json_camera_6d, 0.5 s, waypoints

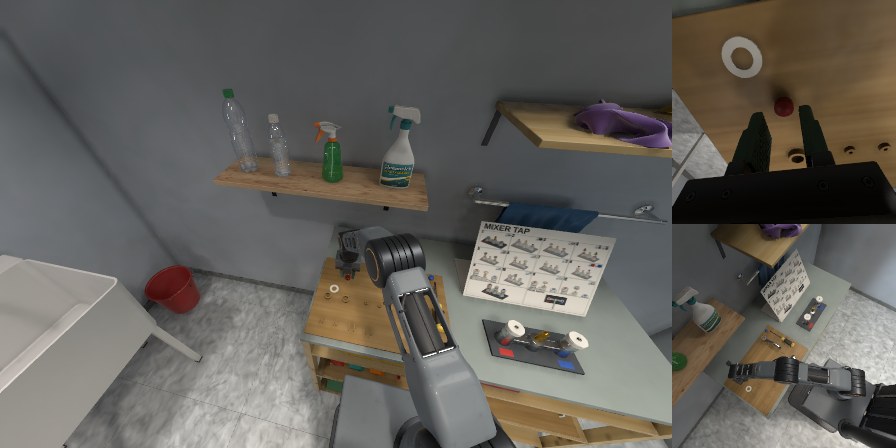R 49 197 905, 1 74 67, 99 10 -13, 32. Base. Camera 808, 0 -74 -68
{"arm": {"position": [0.049, 0.197, 0.905], "rotation": [0.165, -0.660, 0.733, 0.986, 0.105, -0.127], "gripper": 0.032}, "base": [0.000, 0.000, 0.000]}

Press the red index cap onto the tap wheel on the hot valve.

{"arm": {"position": [0.049, 0.203, 0.913], "rotation": [0.165, -0.660, 0.733, 0.986, 0.106, -0.127], "gripper": 0.032}, "base": [0.000, 0.000, 0.000]}
